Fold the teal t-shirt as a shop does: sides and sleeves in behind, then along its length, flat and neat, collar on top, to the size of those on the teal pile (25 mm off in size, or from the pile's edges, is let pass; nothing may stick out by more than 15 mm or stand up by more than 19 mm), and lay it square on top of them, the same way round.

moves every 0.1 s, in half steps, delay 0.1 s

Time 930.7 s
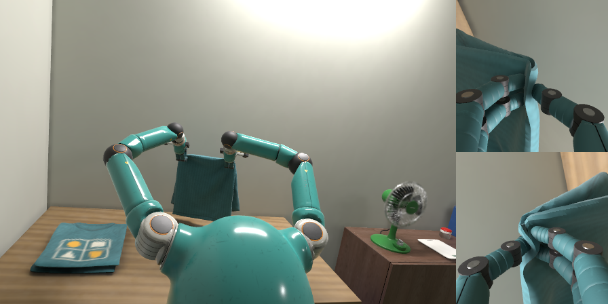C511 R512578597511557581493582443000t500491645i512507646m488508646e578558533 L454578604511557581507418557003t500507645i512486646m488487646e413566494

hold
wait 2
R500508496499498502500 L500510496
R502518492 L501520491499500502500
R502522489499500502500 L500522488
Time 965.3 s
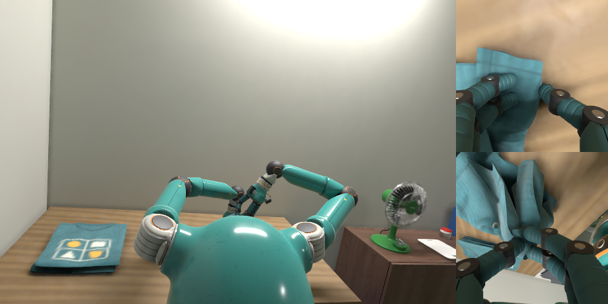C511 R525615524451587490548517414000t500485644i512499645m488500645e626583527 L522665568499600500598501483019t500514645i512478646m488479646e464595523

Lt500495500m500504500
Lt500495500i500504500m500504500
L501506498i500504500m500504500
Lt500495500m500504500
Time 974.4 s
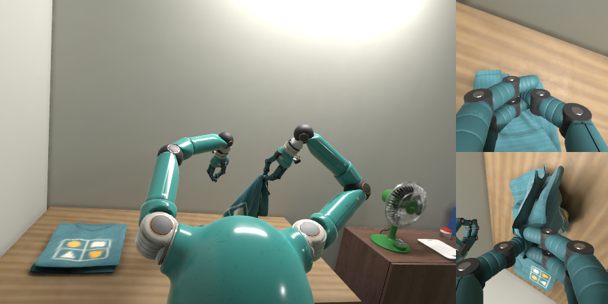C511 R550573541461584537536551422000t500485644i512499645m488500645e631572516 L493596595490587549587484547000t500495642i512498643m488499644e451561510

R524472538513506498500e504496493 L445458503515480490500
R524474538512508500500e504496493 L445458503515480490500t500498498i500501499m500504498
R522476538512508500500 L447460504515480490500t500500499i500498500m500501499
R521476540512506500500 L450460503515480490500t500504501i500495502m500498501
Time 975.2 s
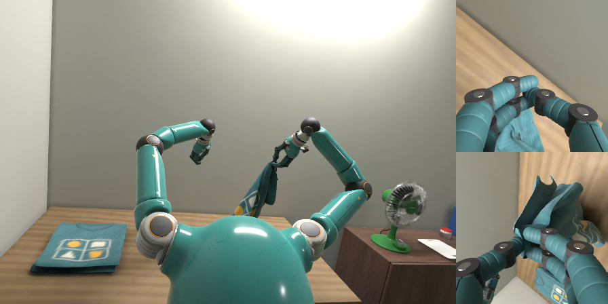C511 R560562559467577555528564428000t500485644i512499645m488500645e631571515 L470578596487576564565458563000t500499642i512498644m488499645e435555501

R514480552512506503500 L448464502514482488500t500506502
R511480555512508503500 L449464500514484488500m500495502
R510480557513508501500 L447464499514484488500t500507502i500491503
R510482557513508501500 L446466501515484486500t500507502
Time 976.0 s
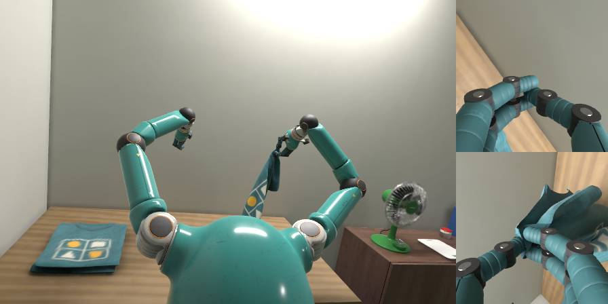C511 R565554584472565570520576438000t500486644i512499645m488499645e627571519 L447563597485564575538434565000t500500640i512499643m488499644e422554493

R503488558511506502500 L456472500513488487500
R502488557511506502500 L457476502512488488500m500492503
R502488552510506503500 L461476503512488488500
R502486548508506502500 L467476501510490487500
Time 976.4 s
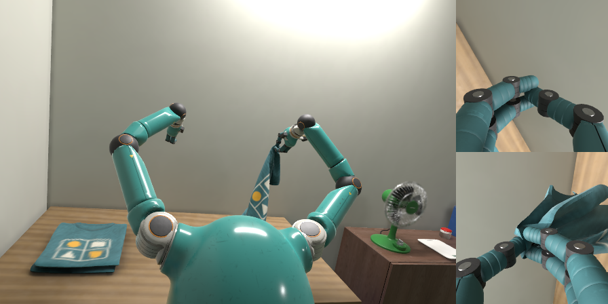C511 R565552595474560575517580442000t500486644i512499645m488499645e625571522 L438558597484560578526426562000t500501640i512498643m488498645e419556491

R500488547509506501500 L468480502509490489500t500507502
R497490545509504501500 L472482504509490489500t500498499i500501499m500502499
R498492543506504501500 L475482504509492489500t500507502i500500501m500500501
R499492541506504501500 L475482504508492491500t500505502i500503500m500501500
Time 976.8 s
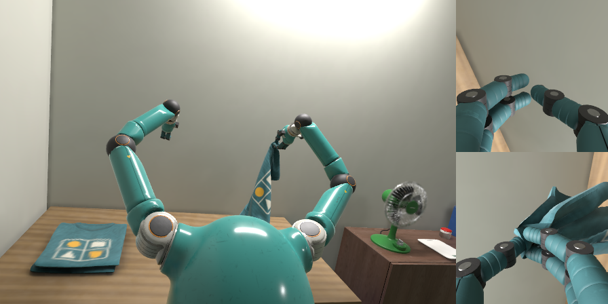C511 R566549606476556579514583446000t500486644i512499645m488499645e621571525 L432553598483556581515420558000t500507642i512489647m488493647e417556490

R497492540506504501500 L475484504508492491500t500505503m500501501
R496492539506504501500 L477486503508494491500i500505500
R497492537506504501500 L479488504508494491500m500502500
R498492536506504501500 L482488503507494492500t500498501
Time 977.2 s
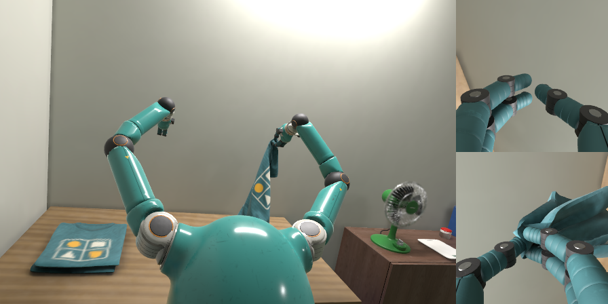C511 R565547616478552583512585449000t500486644i512499645m488499645e615570529 L426550599483552584505416553002t500512645i512493647m488494648e415557489

R497494533504504500500 L484488504507494492500t500497500i500502499
R497494533504504500500m500488493 L484490504507494492500t500497500m500501499
R496496530504504500500 L486492504504496493500t500496500
R497496528504504500500 L487490502504496493500t500496500i500501500
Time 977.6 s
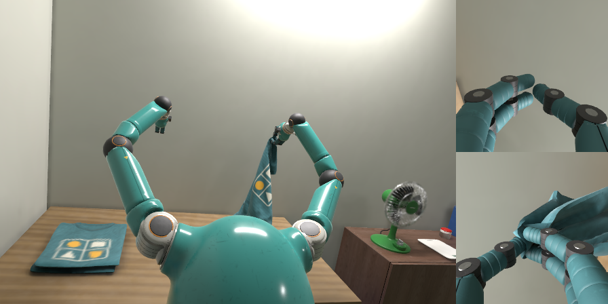C511 R565546622480550584510587451000t500486644i512499645m488499644e611570531 L423548600482549585498413550000t500509645i512495647m488495647e415557489

R495496527504502500500 L489490503506496494500t500494497i500506497m500507497
R496496526504502500500 L489492503506496494500t500487492i500513494m500513494
R495496525 L491494504503496495500t500481488i500518491m500517491
R495496520503502499500 L491494504503496495500t500487493i500511495m500511495
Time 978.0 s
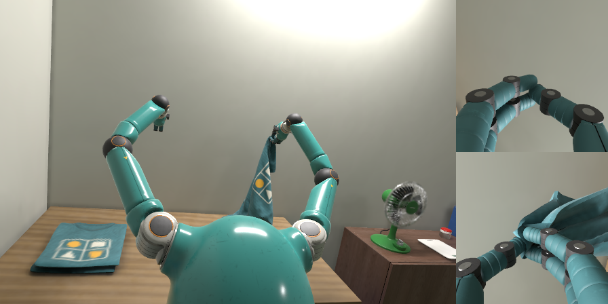C511 R564546628482548586510588453000t500486644i512499645m488499644e607569533 L420546600482547586493412547000t500505643i512498645m488498645e414558489

R496498511 Lt500495498i500505498m500505498
Lt500502501i500499501m500499501
Lt500502501i500498501m500499501
Lm500499500
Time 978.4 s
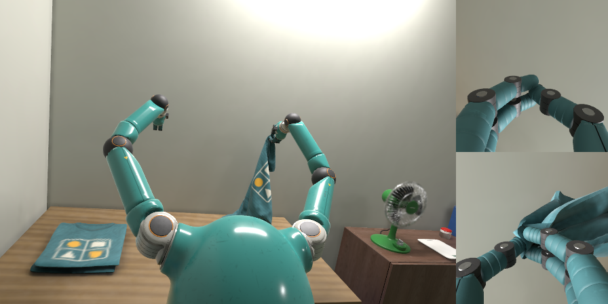C511 R564545630483547587510588454000t500486644i512499645m488499644e604569534 L419545601482547586491412546000t500506644i512498646m488498646e415558489

hold
hold
hold
hold
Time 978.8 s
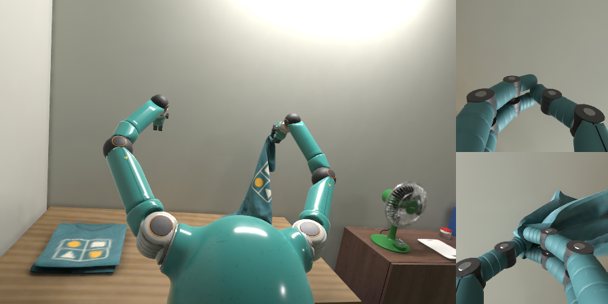C511 R563545630483547587510588454000t500486644i512499645m488499644e604569534 L419545601482547586491412546000t500506644i512497646m488497646e415558489

Li500501500
hold
Lm500501500
hold
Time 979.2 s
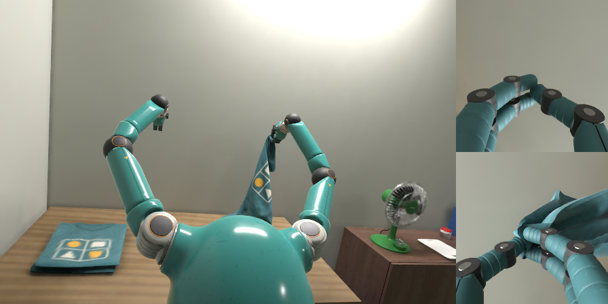C511 R564545630483547587510588454000t500486644i512499645m488499644e604569534 L419545601482547586491412546000t500506644i512498646m488498646e415558489

hold
hold
hold
Lt500499500
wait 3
R500490496501500503500 L503508495498502496500t500502500i500498500m500498500
R500480488 L506516490496504495500t500516502i500485502m500485502
R497474485503500502500 L506520485495504492500t500531502i500465501m500470502
R496474484504500500500e503486490 L506522485495504492500t500535501i500460500m500466501
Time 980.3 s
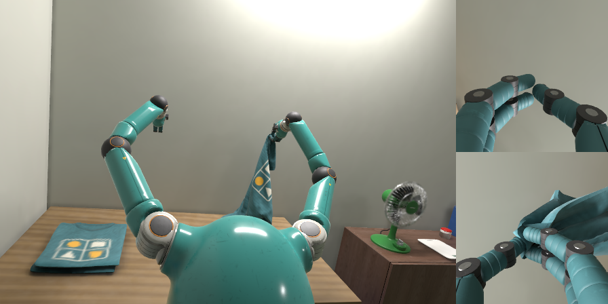C511 R563542628482546587508589455000t500486644i512499645m488499644e604568533 L420548599485549586489413548016t500519646i512486648m488486648e412559488

R496474484504500500500 L506524485493504491500t500528499
R497472482504500500500 L507526483492504490500m500480499
R496470479504500500500 L510526483492504490500i500493499m500488499
R496468479503500502500 L508528482492504490500
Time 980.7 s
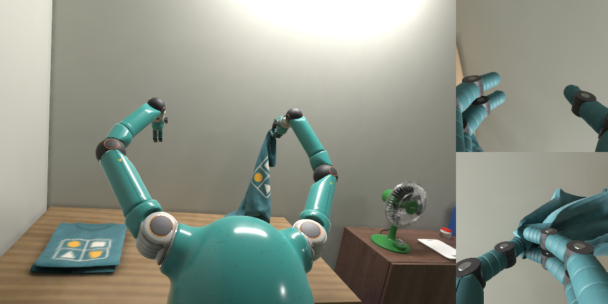C511 R562537625482543588508590458000t500486644i512499645m488499644e605566532 L422553596490554584485416553070t500546646i512456647m488460648e410560486

R494470478503500502500 L509528480493506489500
R493468477506500501500 L512530479493506489500
R494466475506500501500 L509532480491506488500e485506486
R494466475506500501500 L512532479490506489500
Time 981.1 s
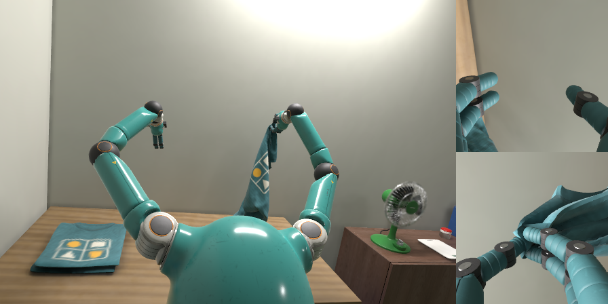C511 R561529620481539590507592461000t500486644i512499645m488499644e604563530 L425561591499560580480422559075t500547645i512455647m488455647e405563483

R492466474 L513532478491506488500
R492466474504500500500 L512534479489506487500
R492464474506500501500 L512534479489506487500
R491466472506500501500 L515536479489508487500
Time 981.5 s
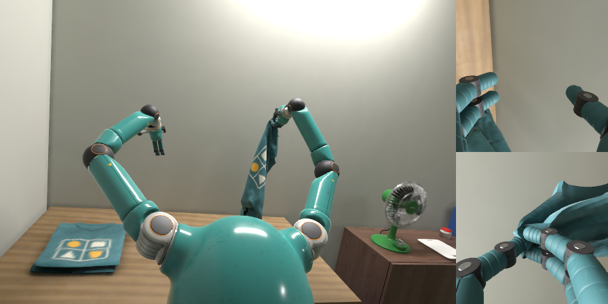C511 R559522615481536591507593465000t500486644i512499645m488499644e604560529 L427567587507565576476427564075t500547645i512455647m488455647e403565481

R491468472506500501500 L515534479489508487500
R489466471506500501500 L515534479489506487500
R489466471506500501500 L516536477490506485500
R489468471506500501500 L516536477490508485500
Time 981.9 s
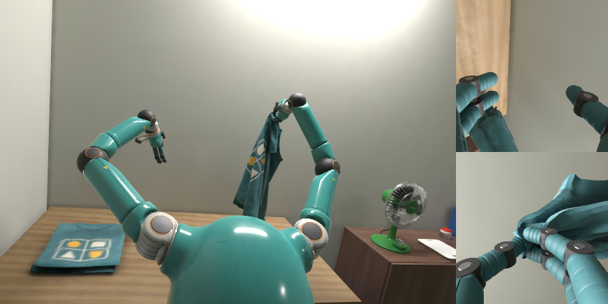C511 R557514608481531593506595469000t500486644i512499645m488499644e603557526 L432576581519569569472436572075t500547645i512455647m488455647e398569478

R489470471 L516536477489508487500
R488470472503500502500 L517536480489508487500
R489472471506500501500 L517538480488506486500
R489474471506500501500 L518538478488506486500
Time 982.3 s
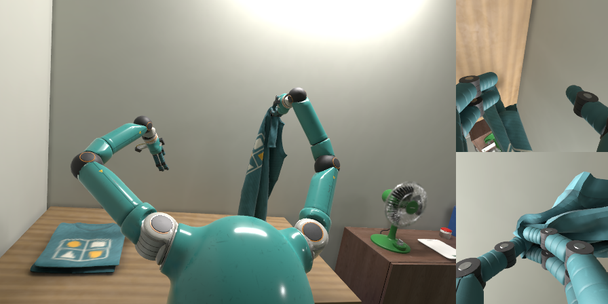C511 R555508602481528594505596472000t500486644i512499645m488499644e601554525 L435583577529572563470444577075t500547645i512455647m488455647e396571476

R489474471506500501500 L518536478490508485500
R488474470506500501500e501486487 L517534480490508485500
R488476470506500501500 L518534481490508485500
R488476470 L519536479488508486500e493508491
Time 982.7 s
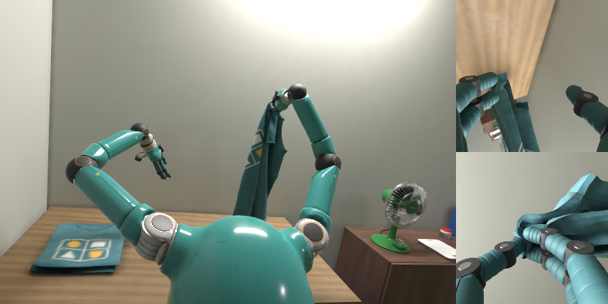C511 R552502595481524595505597477000t500486644i512499645m488499644e601552523 L439591572540573555469454583075t500547645i512455647m488455647e394575474

R487478471503500502500 L518536481488506486500
R487478471505500503500 L518532481490506485500
R487478471506500501500 L518534481489508487500
R487478471504500500500e485496503 L519532483489508487500
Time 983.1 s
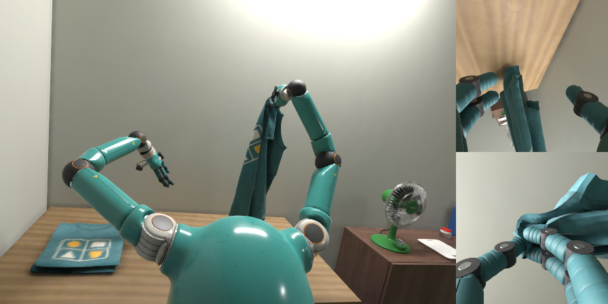C511 R549497588480519596503598481000t500486644i512499645m488499644e600549521 L444600567552572546470466589075t500547645i512455647m488455647e391578472

R487480471504500500500 L519532483489506487500
R485482475504500500500 L519532483489506487500
R486482473503500502500 L519530483490506485500
R486484473503500502500 L517528482492506486500
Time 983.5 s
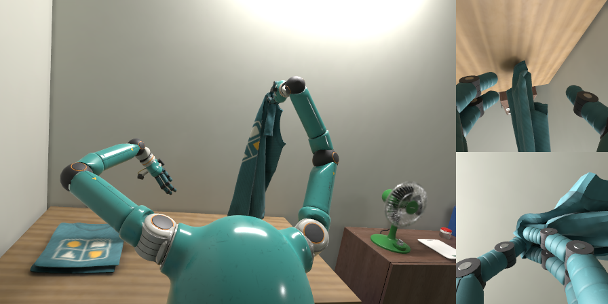C511 R546493582480517597503599484000t500486644i512499645m488499644e597547520 L449607564561569537471476593075t500547645i512455647m488455647e390581472

R487484474504500500500 L516528484491506488500
R487484474504500500500 L517528487491506488500
R486486476503500502500 L519526488493506489500
R487488479503500502500 L519524488492506490500
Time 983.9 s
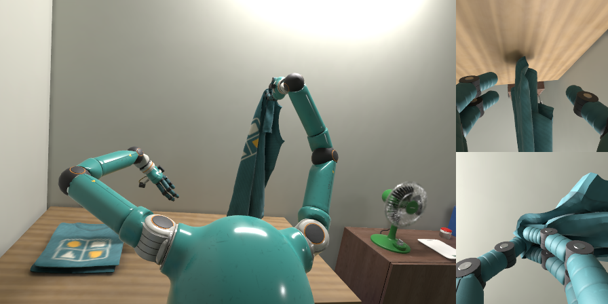C511 R543490577480514597502599486000t500486644i512499645m488499644e595545519 L452612561568566531473484595075t500547645i512455647m488455647e389583472

R488488477504500500500 L517524487492506490500
R488490477 L516522489493506489500
R489492480502500501500 L514522488493504489500
R490492482503500502500e490498501 L513520489493504491500
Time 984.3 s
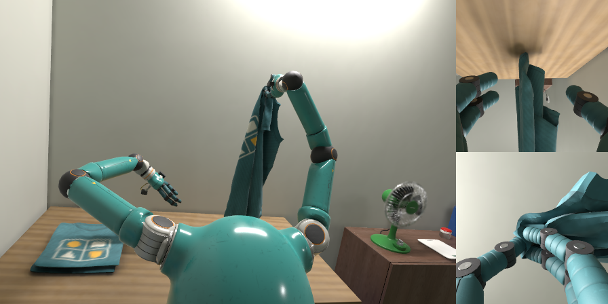C511 R540487572480512597502599489000t500486644i512499645m488499644e594544518 L456617558574562524476491597075t500547645i512455647m488455647e389586473

R490492482e486500504 L512518491493504491500
R490494485503500499500e486500504 L514518492493504491500
R489494487 L511516493495504492500
R491496488502500501500 L510514494494504494500
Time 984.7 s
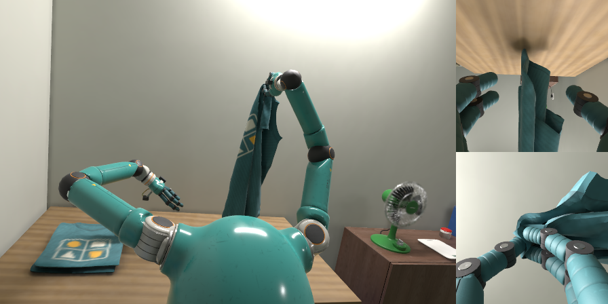C511 R538486569480509598502600491000t500486644i512499645m488499644e591543518 L459621555579558519479498598075t500547645i512455647m488455647e389588474

R496496491 L506508497
hold
hold
hold
